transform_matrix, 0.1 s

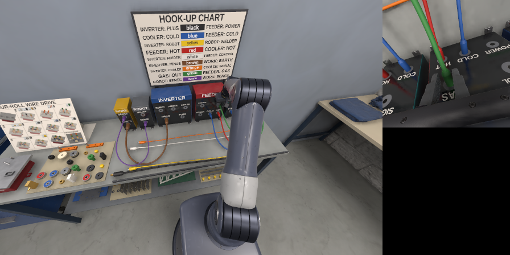R 696 -159 160, 37 2 -93, -3 100 1, 25. Base. Head -8 48. Camera 20 142 718, 66 -9 -74, -14 -99 0
matrix: -0.929 -0.034 0.369 0.696 -0.028 0.999 0.021 -0.159 -0.369 0.010 -0.929 0.160; gripper: 0.025
base: 0.000 0.000 0.000
head: -0.140 0.837

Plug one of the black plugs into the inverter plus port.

matrix: -0.929 -0.034 0.369 0.695 -0.028 0.999 0.021 -0.157 -0.369 0.009 -0.929 0.162; gripper: 0.028
